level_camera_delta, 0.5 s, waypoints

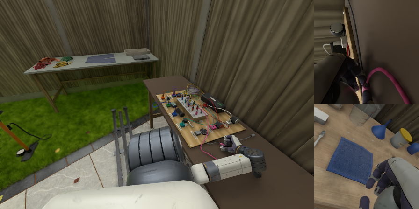R 383 367 -526, 0 100 0, 100 0 9, 6, tips 18 32 106, 18 62 108, 7 44 74, -10 40 66, -22 39 59. L 390 628 448, -54 65 54, -70 1 -71, 1, tips 18 -35 105, 19 -59 107, 6 -43 72, -10 -40 63, -21 -39 57. Base. Head 85 36. Camera 1431, 0 59 81, 100 0 0

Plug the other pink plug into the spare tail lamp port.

R501500501500500500501t500500500i500500500m500500500r500500500l500500500 L499482499499500501499t503476484i505525483m500500494r500500495l500500496 B500500500
